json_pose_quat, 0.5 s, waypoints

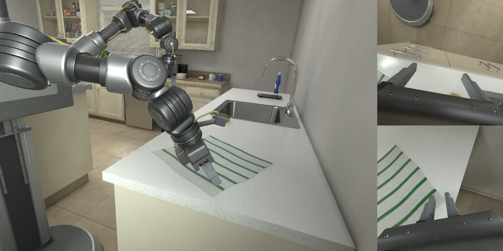R 798 -12 53, 47 29 -84, 52 -86 0, 24. L 420 473 170, 0 0 -100, 0 100 0, 110. Camera 891 -466 336, -33 89 -32, 93 37 6
{"right": {"position": [0.798, -0.012, 0.053], "rotation": [0.078, -0.923, -0.257, -0.275], "gripper": 0.024}, "left": {"position": [0.420, 0.473, 0.170], "rotation": [0.000, 0.000, 1.000, 0.000], "gripper": 0.110}}

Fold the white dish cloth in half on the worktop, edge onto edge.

{"right": {"position": [0.802, -0.011, 0.011], "rotation": [0.090, -0.924, -0.253, -0.272]}, "left": {"position": [0.420, 0.474, 0.170]}}
